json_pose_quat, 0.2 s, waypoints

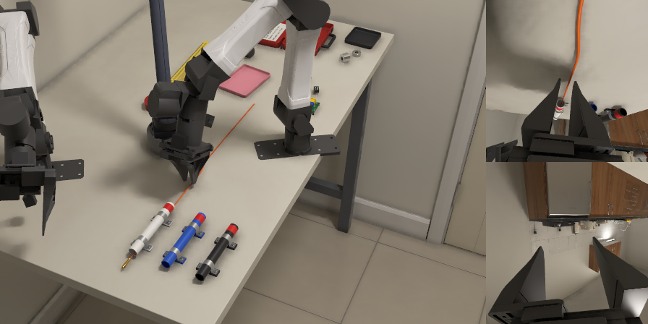R 355 -298 910, 95 2 -31, -8 98 -18, 75. L 156 35 822, 35 -24 -91, 58 82 1, 20. Camera 1327 -48 1836, -76 13 -64, 17 99 1
{"right": {"position": [0.355, -0.298, 0.910], "rotation": [0.585, -0.085, 0.805, -0.049], "gripper": 0.075}, "left": {"position": [0.156, 0.035, 0.822], "rotation": [0.207, 0.296, 0.930, -0.063], "gripper": 0.020}}

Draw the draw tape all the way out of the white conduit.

{"left": {"position": [0.206, 0.001, 0.822], "rotation": [0.206, 0.293, 0.931, -0.068]}}
